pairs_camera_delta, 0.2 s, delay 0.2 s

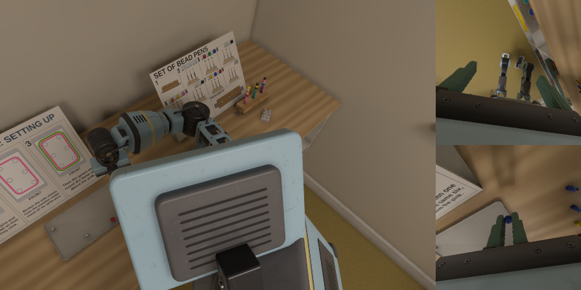R -354 108 969, -10 54 83, 89 -33 32, 14. L -183 427 538, -8 54 84, 5 -83 55, 110. Base. Camera 1741, 8 -55 -83

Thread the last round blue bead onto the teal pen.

R: position x=+77 y=-59 z=+24 rotation rx=-0.6 ry=+4.1 rz=+4.7 grip=-14 | L: position x=+0 y=+0 z=+0 | base forward=+0 left=+0 turn_left=+0.0
